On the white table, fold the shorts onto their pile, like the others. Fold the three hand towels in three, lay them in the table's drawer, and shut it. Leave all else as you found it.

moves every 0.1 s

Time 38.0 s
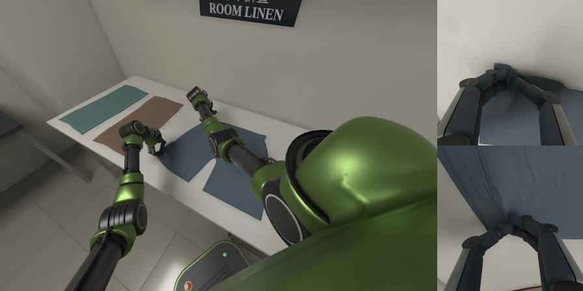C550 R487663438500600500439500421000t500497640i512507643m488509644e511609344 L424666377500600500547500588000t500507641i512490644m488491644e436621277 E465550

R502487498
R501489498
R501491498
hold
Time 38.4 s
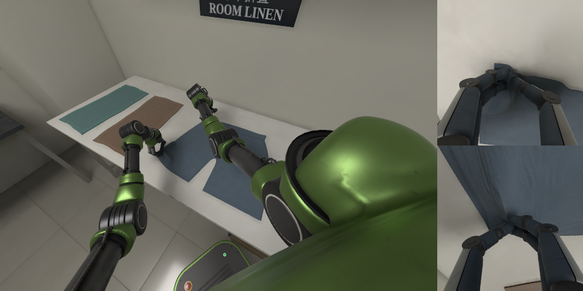C550 R487660437500600500439500421000t500497640i512507643m488509644e511609344 L424666377500600500547500588000t500507641i512490644m488491644e436621277 E465550

hold
hold
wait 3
R500499500
hold
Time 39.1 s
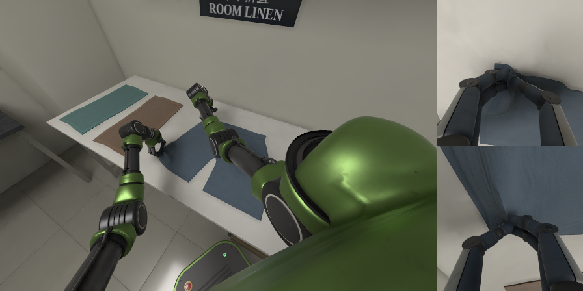C550 R487659437500600500439500421000t500497640i512507643m488509644e511609344 L424666377500600500547500588000t500507641i512490644m488491644e436621277 E465550

hold
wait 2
R500498499 L501499498
R500496499 L502495497
R501493498500499500500 L504488496
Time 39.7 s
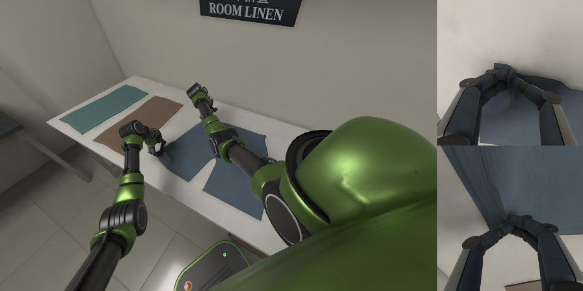C550 R487659437500600500439500421000t500497640i512507643m488509644e511609344 L425665376500600500547500588000t500507641i512490644m488491644e437621277 E465550

R502490497 L506480495500501500500i500518492
R503488497500498500500 L508472494
R503486497501497500500 L509468493500502500500m500518492
R503486497 L511466492500502499500t500480489
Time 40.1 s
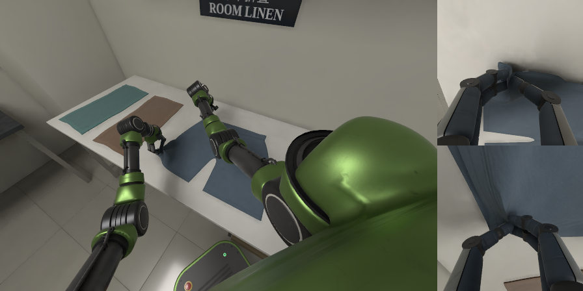C550 R488656437500600500441500420000t500497640i512507643m488509644e512610344 L427657375500600500548500588000t500507641i512491644m488491644e437621277 E465550

R503485496500497500500 L512466492500502500500
R504485496501497501500 L515467491500503501500i500518491
R505485496501497503500 L516468490501504502500i500519491m500518491
R506485496502497504500 L519469488501505503500
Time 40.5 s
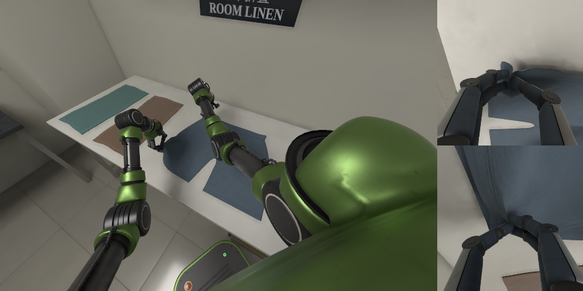C550 R489652436498600501443500418000t500497640i512507643m488509644e513612343 L432647372499600501551500586000t500507641i512491644m488491644e439621277 E465550

R506485496503497504500 L520470487502505504500
R506486495503496504500 L521471487502505504500t500479488
R506486495503496504500 L522473487502505505500
R506487495502496504500 L523474486502505504500
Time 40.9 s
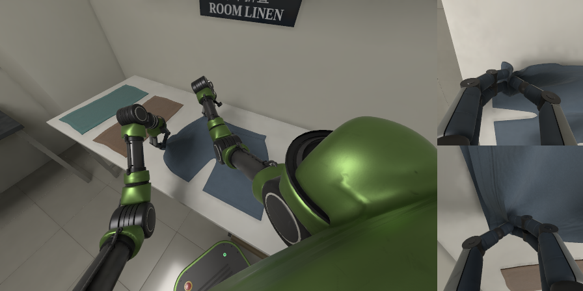C550 R491648435494600504447500416000t500497640i512507643m488509644e515616341 L438639369494600503556501583000t500507641i512491644m488491644e443623277 E465550

R507487495502497504500 L524475486501504504500
R507487495502497504500 L525476485501504504500
R508488495503497503500 L526478484501504504500
R507488495503497503500 L527479484502505504500
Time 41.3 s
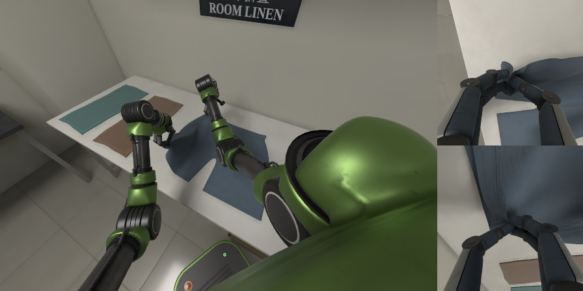C550 R493644434490599506449500414000t500497640i512506644m488509644e518618340 L446631365490599505559502580000t500507641i512491644m488491644e447624276 E465550

R507488495503497503500 L527481483502504504500
R507490495502497503500 L526483484501504504500
R507491495502498503500 L524485486501504503500
R506492496501498503500 L520488488
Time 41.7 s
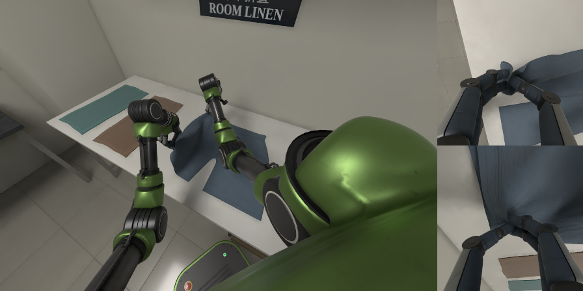C550 R495641433486599508452500412000t500497640i512506644m488509644e520621339 L454626361486599507563503578000t500507641i512491644m488491644e452625275 E465550

R504494496 L515491491501502501500
L509495493500501501500
hold
hold
